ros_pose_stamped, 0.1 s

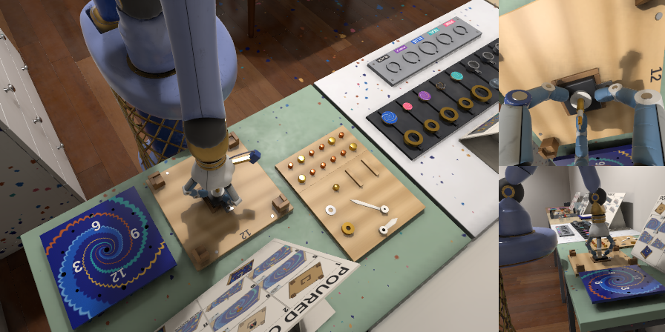R 405 -51 30, 0 0 -100, 68 -73 0, 42, tips 0 -29 133, 25 14 132, -25 14 132. Base. Camera 717 -179 715, -41 29 -86, 56 83 1
pose: {position: {x: 0.4049, y: -0.0510, z: 0.0296}, orientation: {x: -0.930, y: -0.366, z: -0.001, w: 0.002}}
gripper: {position: 0.0420}
thumb: {thumb_x: 0.0000, thumb_y: -0.0292, thumb_z: 0.1328}
index: {index_x: 0.0251, index_y: 0.0144, index_z: 0.1323}
middle: {middle_x: -0.0251, middle_y: 0.0141, middle_z: 0.1324}
base: {forward: 0.0000, left: 0.0000, turn_left: 0.000}

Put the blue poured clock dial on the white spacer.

pose: {position: {x: 0.4048, y: -0.0513, z: 0.0481}, orientation: {x: -0.939, y: -0.344, z: -0.001, w: 0.002}}
gripper: {position: 0.0423}
thumb: {thumb_x: 0.0000, thumb_y: -0.0295, thumb_z: 0.1329}
index: {index_x: 0.0255, index_y: 0.0140, index_z: 0.1322}
middle: {middle_x: -0.0244, middle_y: 0.0138, middle_z: 0.1323}
base: {forward: 0.0002, left: 0.0002, turn_left: 0.000}
